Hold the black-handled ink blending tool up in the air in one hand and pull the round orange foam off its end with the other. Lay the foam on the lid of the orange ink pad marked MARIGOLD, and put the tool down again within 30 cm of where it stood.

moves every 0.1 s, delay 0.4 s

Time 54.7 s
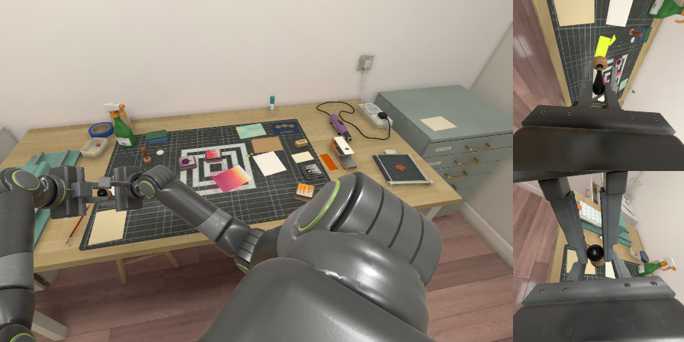C544 R396634364414545522486438577046e505631317 L402627358516575564486438577021e426590257

R527482505498486503500 L513490495508506494500
R522485507498485503500 L516487495511507492500
R519486508498485502500 L519485494512509490500
R519486508498484502500 L520483494512510489500
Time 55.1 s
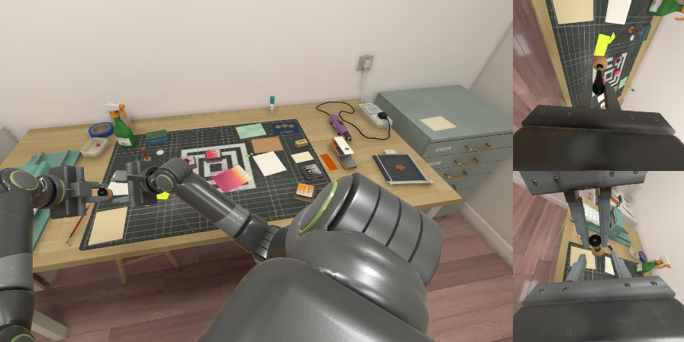C544 R408628362412545517483438577046e516632322 L402626358518574565486436576021e426591257

R519486508498484503500 L520483494513509489500
R519486509498484503500 L520483493513509489500
R519486508497484502500 L520483492513510490500
R520485508497484502500 L520482492513510490500
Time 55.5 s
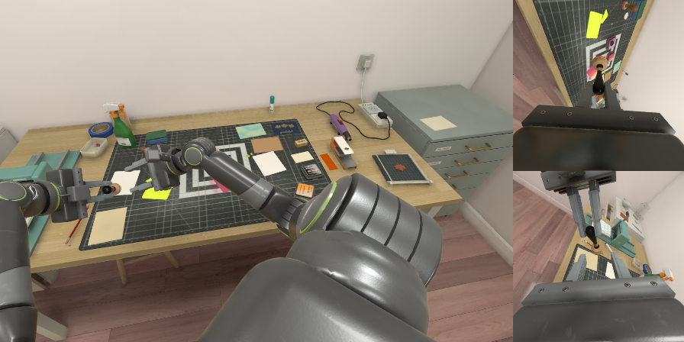C544 R419621365409542496468439573046e529623336 L409621357533561572486427567021e426597253

R520486509498484503500 L519482492513510489500
R520485509498484503500 L519482492513509489500
R520486508498484502500 L519483492512509490500
R520486507498484502500 L520483492512510490500
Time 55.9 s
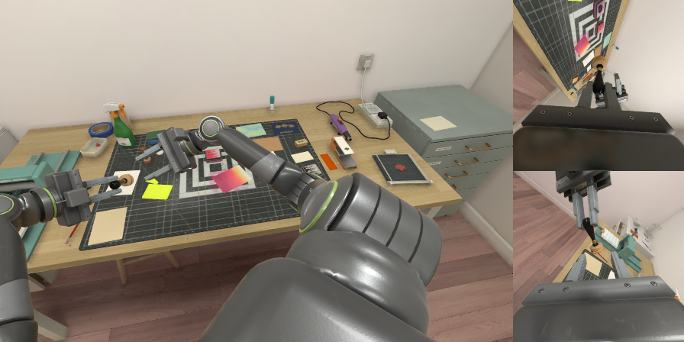C544 R427615370412538472453441565046e535613346 L417614355552539576483418554021e427601250

R520486507498484503500 L519482491513510489500
R518485504498484503500 L518483491512509490500
R516485499498484502500 L516484491511508491500
R510487489498487501500 L513487492509507493500
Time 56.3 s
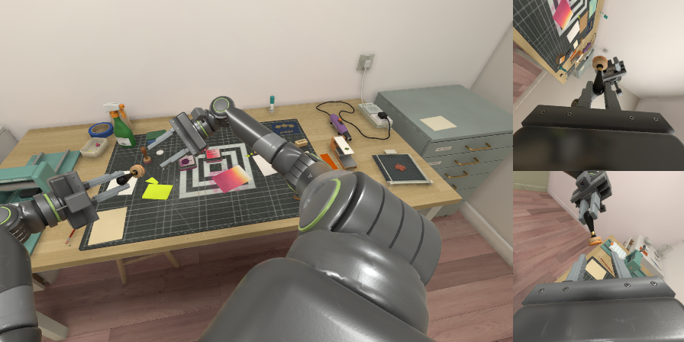C544 R436610375420534450441441554046e533604353 L426607352567515573476412541021e427603249

R500490477499493501500 L509491494506505495500
R494494474500497501500 L506494495504502497500
R494497480
R496497488
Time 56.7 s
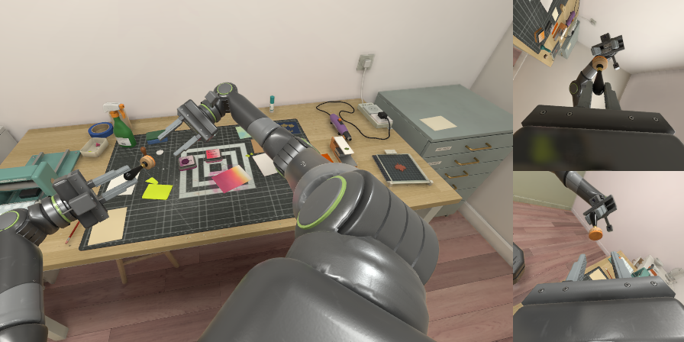C544 R444604377434529431431439540046e525597357 L433600349577492563467410529021e428602250

hold
R500500498
hold
hold
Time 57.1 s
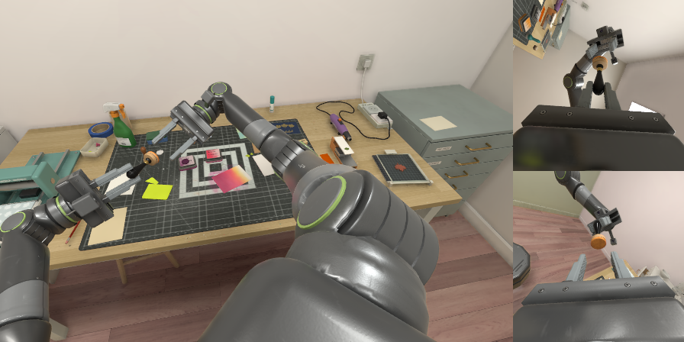C544 R443601369439527426430439536046e526600356 L435597348579484559463410524021e428600251

R499498495
R497499492
R496499490
R496499490
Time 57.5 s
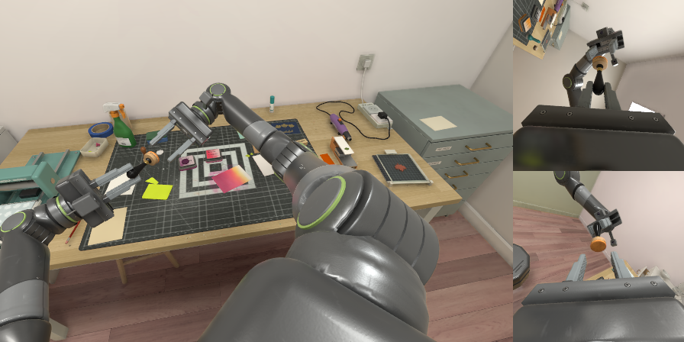C544 R442601368439527426429439536046e526600356 L435598348579484559463410524021e428600251

R496499490 L502498497
R497499492
R499499495
hold
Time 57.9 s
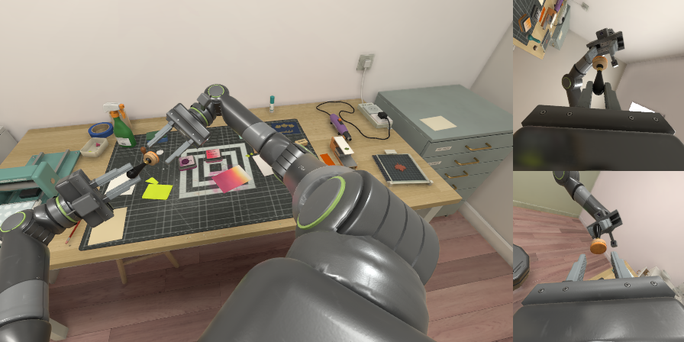C544 R441601366439527426430439536046e526601355 L435598348579484559463410524021e428600251

hold
R501498498501499500494
hold
R500499498500500500500
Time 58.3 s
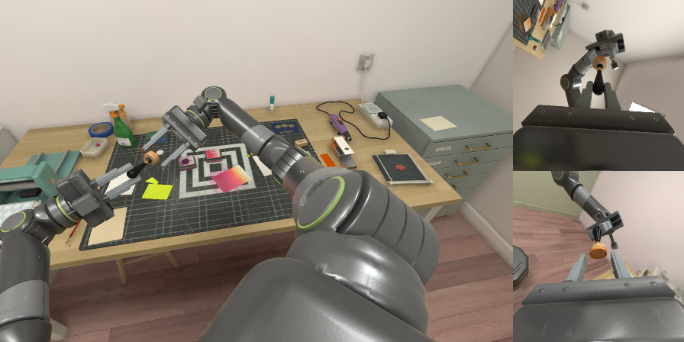C544 R439601363439527426430439536046e526603354 L436597348579484559463410524021e428600251

hold
R500499498500500500494
hold
R501498498500500500494
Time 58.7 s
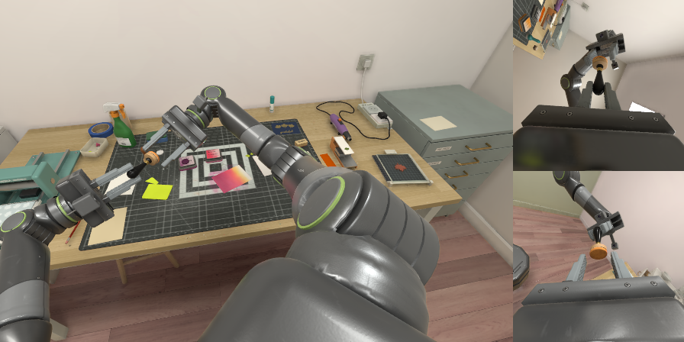C544 R440601363439528426429439535042e525602354 L436597348579484559463410524021e428600251

hold
R501499498500500500494
hold
R500499498500500500494
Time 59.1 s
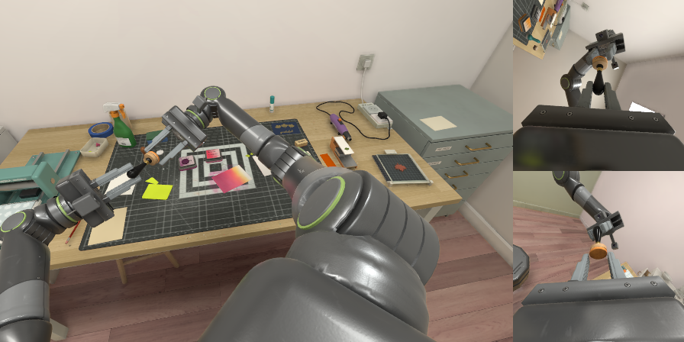C544 R439601363439527426429439535032e525602354 L436597348579484559463410524021e428600251

L500498497500500500500
R501498498500500500494
hold
R501499498501500500494 L501499497
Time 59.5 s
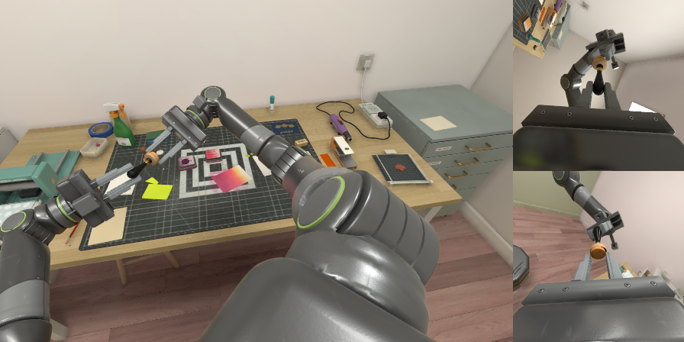C544 R439601363439527425429439536027e525602354 L436597348579484559463410524021e428600251

hold
R501499498500500500504
R501499500
R503499504500500500504
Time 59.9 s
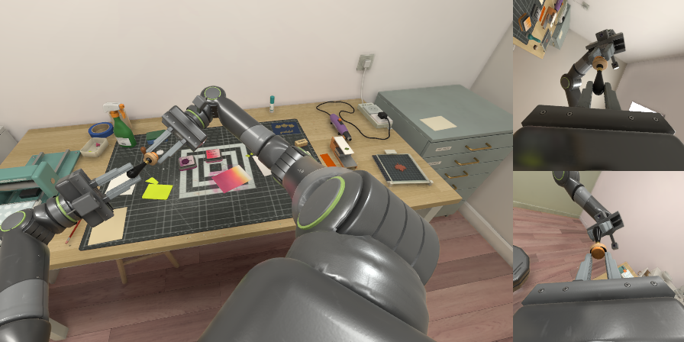C544 R439601363439528426429439536023e525602354 L436597348579484559464410524021e428600251

R504499507
R505500508
R506500510
R508501516
R516505522503501498500
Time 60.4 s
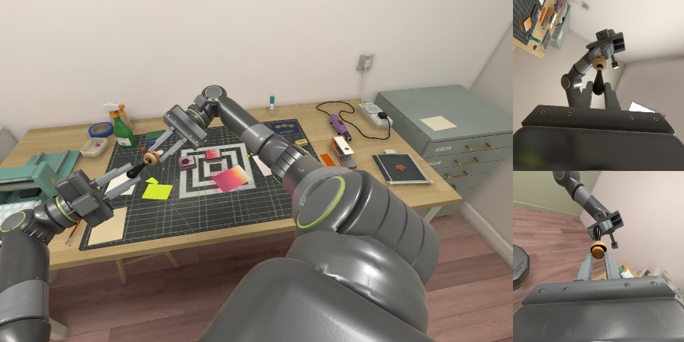C544 R440601365439527426429439536022e525602355 L436597348579484559463410524021e428600251

R526512526507502496500 L501499498499500501500
R535519525511503493500 L500500498498500502500
R540523521513503491500 L499501499498499504500
R541524516515503490500 L498502499497498505500
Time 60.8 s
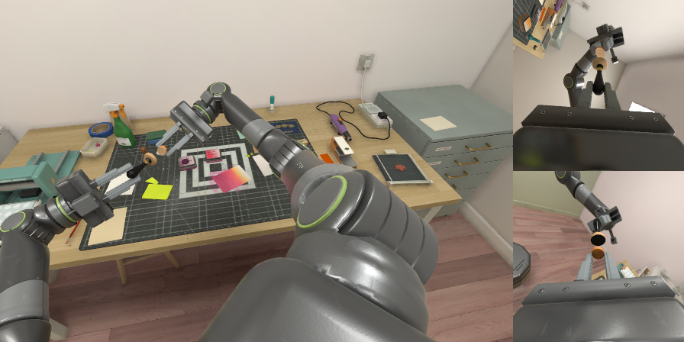C544 R443602372439528426429439536022e524599356 L436597348579484559463410524021e428600251

R540524513515503489500 L497503499496498506500
R539524511515503489500 L495505500495498507500
R538524511515504489500 L494505502494498508500
R539523512515504490500 L493505502494497508500
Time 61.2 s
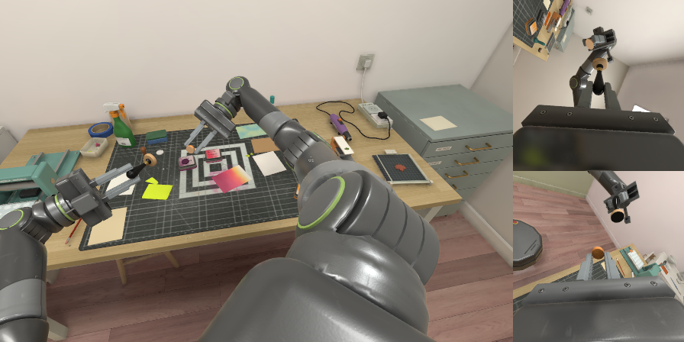C544 R459611383440547435424442529022e532595359 L435598349579489560467409527021e427600251

R540523512515503490500 L494506502494497509500
R540523511515503489500 L494507501494497509500
R539522512515504489500 L494506501494497508500
R539522512515504490500 L493505501494497508500
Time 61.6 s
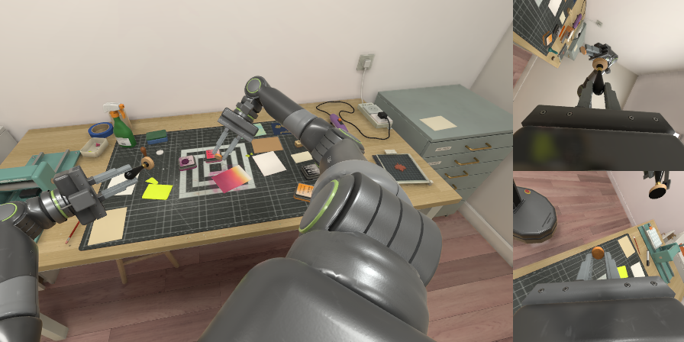C544 R476622389447569451416450520022e548592358 L432601351578503563476409534021e426599251

R540522512515503490500 L493505502494497509500
R540521512515503490500 L494506502494497509500
R540521512515504490500 L494506502494497508500
R540521512515504489500 L493506501494497509500
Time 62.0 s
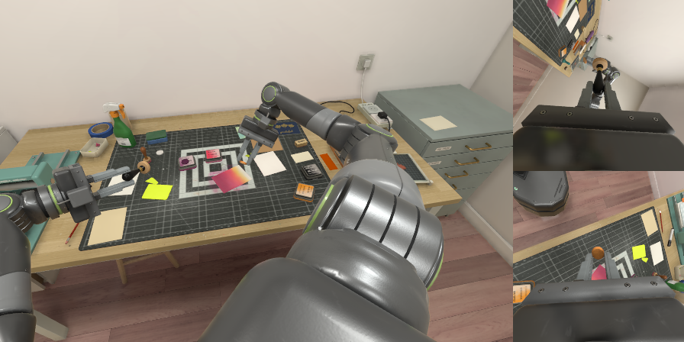C544 R493633395458586472409460515022e563587354 L429605352573519565486410541021e425598252

R541520512515503489500 L493506501493497509500
R541520512515503490500 L493506501494497508500
R540519512516504490500 L493506501494497508500
R540520512516504489500 L493505501494498509500
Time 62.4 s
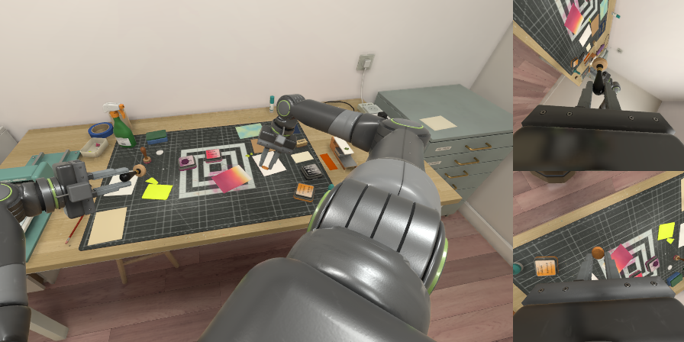C544 R511643401471596495405472512022e575580350 L425608354567535566496413550021e424595253

R541521512515504489500 L493505501494498509500
R541523512515504490500 L493505501494497508500
R540527512515503490500 L494505501495497507500
R533531510512503491500 L495503500496498507500
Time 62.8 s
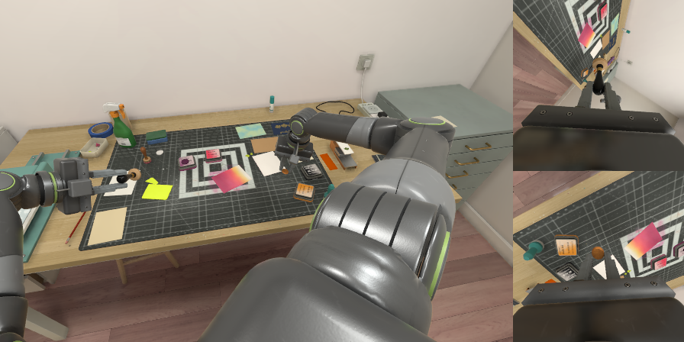C544 R529653408487597519402485512022e583577346 L422611356558549565505419558021e424592255

R521534506508502494500 L496503499496498505500
R509531502504501497500 L497502499497499504500
R502523499 L499501499498499503500
R500512498
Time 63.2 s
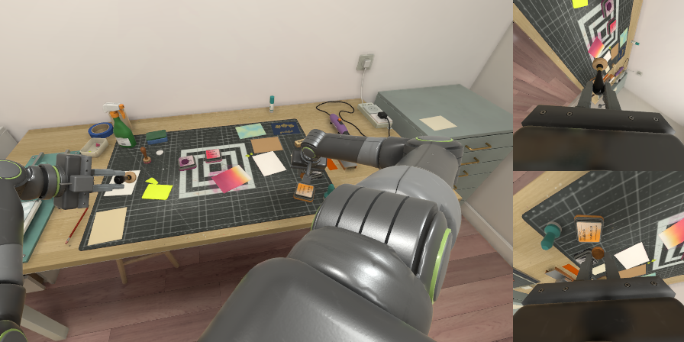C544 R546665414503592540401497514022e587583340 L418614357549561562512425565021e424587257

R500504498 L501498497
hold
hold
hold
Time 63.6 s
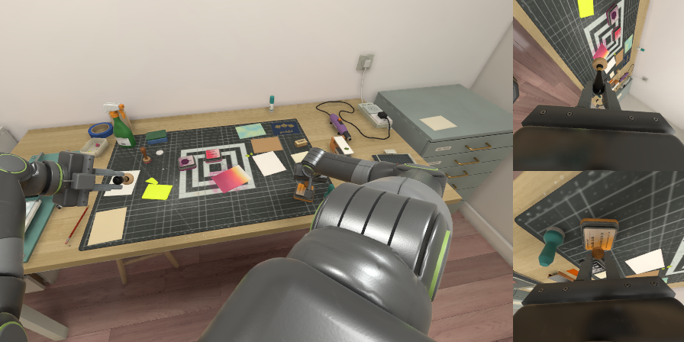C544 R550677415507589544401500516022e584597334 L417615358545566560514429568021e424585258

R500503499
R500508500 L501499497
R499511500
R499511500501500500500
R499508500
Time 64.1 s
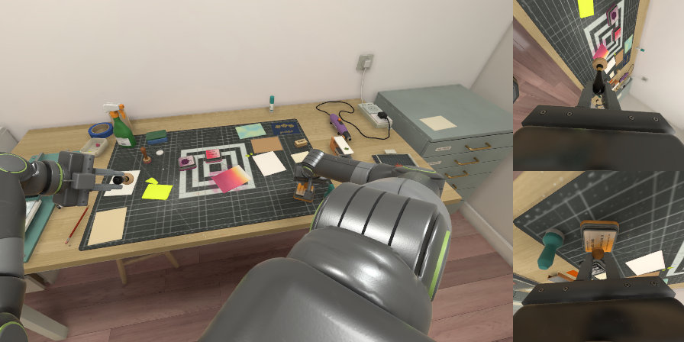C544 R550678415507589544401500516022e583598334 L417615358545566560514429568021e424585259

R500506500500500500523
hold
R500500498
hold
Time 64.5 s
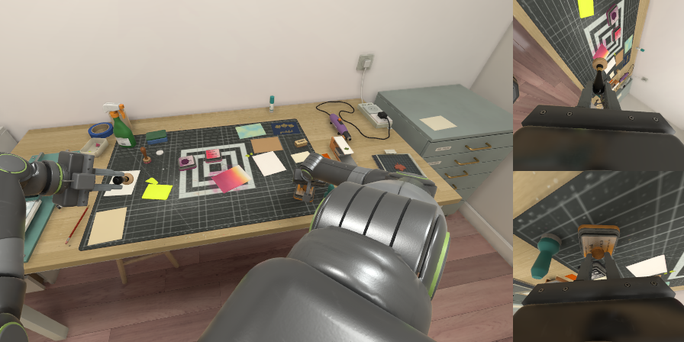C544 R550683416507589545401500516022e580602333 L417615358545566560514429568021e424585258

hold
hold
hold
hold
